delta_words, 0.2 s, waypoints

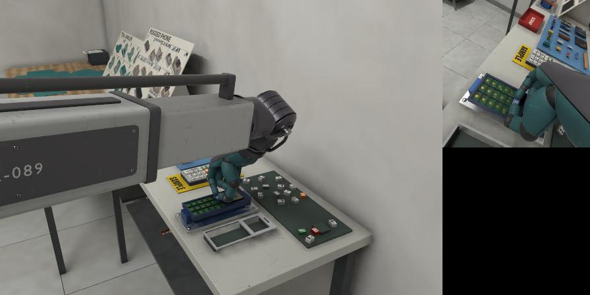R -3 443 670, -16 95 -28, -47 18 86, 0, tips 18 34 104, 19 57 104, 7 36 85, -8 31 77, -18 32 69. Base. Camera 479, 0 43 90, 100 -1 0

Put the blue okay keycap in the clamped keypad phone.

R left 2 down 2 tipaway 0t500500499i500498499m500500500r500500499l500500500 B500500500
